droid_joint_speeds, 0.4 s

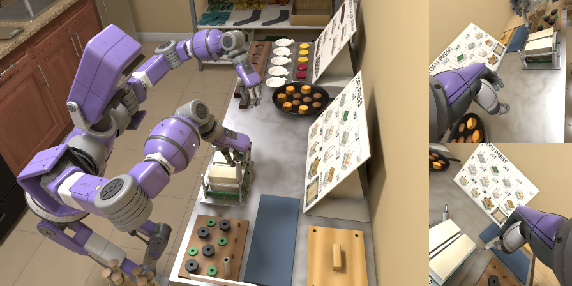R joints 145 29 -91 109 -103 79 -113, 523 -3 186, 2 -1 -100, 97 26 2, 6, tips 16 31 124, 16 59 126, 6 45 65, -10 42 58. L joints 129 81 -78 96 111 -75 -29, 494 363 151, 1 -1 -100, -70 71 -1, 42, tips 15 -18 125, 23 -76 125, 6 -75 126, -10 -40 66. Torso joints 337. Base. Camera 705 -759 936, -24 72 -65, 97 23 -10

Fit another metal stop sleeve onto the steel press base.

[0.00, -0.04, -0.03, 0.01, -0.05, 0.07, 0.18, 1.00, 0.000, 0.000, 0.000, 0.000, 0.000, 0.000, 0.000, 0.000, 0.000, 0.000, 0.000, 0.000, 0.00, 0.00, 0.00, 0.00, 0.00, 0.00, 0.00, 0.55, 0.000, 0.000, 0.000, 0.000, 0.000, 0.000, 0.000, 0.000, 0.000, 0.000, 0.000, 0.000, 0.000, 0.000, 0.000, 0.000]
